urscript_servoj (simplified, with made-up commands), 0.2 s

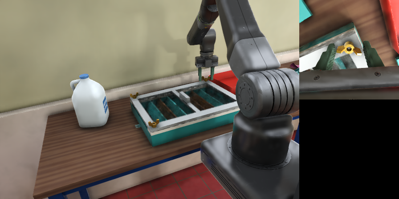R joints 12 55 71 0 54 8, 622 -187 95, 0 0 -100, -34 -94 0, 52. Torso joints 448. Base. Camera -300 420 533, 86 -25 -45, -33 -94 -9
servoj([0.2106, 0.9603, 1.2306, -0.0027, 0.9490, 0.1372])
rq_move(135)
set_torso([0.448])
set_base([0.000, 0.000, 0.0000])

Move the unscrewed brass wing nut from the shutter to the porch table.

servoj([0.2089, 0.9603, 1.2304, -0.0027, 0.9511, 0.5925])
set_base([0.000, 0.000, -0.0001])
